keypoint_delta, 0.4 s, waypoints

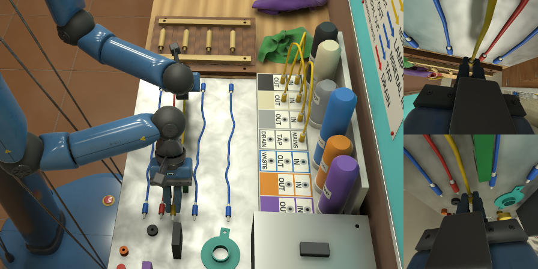R -86 1067 605, 0 92 -40, 100 -1 -3, 12. L -67 1067 999, 2 77 63, -100 2 1, 12. Base. Camera 1111, -1 79 61, 100 2 0

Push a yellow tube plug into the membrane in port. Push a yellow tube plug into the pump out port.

R493435487531513541506509533 L491426519536532452511524459 B500500500
